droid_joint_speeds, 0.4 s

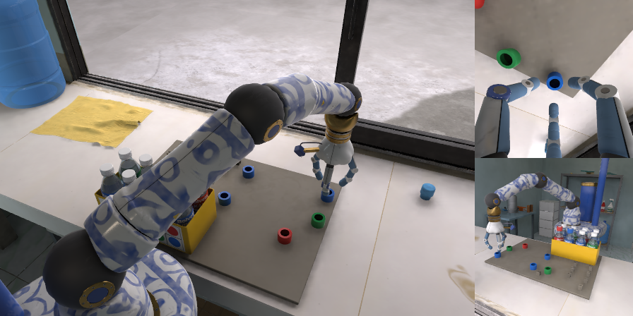R joints 14 59 16 59 -15 64 -16, 665 -67 70, -1 0 -100, 96 30 -1, 52, tips 0 -34 146, 30 17 146, -30 17 146. Torso joints 589. Base. Camera -18 -388 748, 56 54 -63, 67 -74 -3

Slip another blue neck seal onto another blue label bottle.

[0.01, 0.01, 0.00, 0.00, 0.01, -0.02, 0.00, 0.63, 0.000, 0.000, 0.000, 0.000, 0.000, 0.000, 0.000, 0.000, 0.000, 0.000, 0.000, 0.000, 0.000]
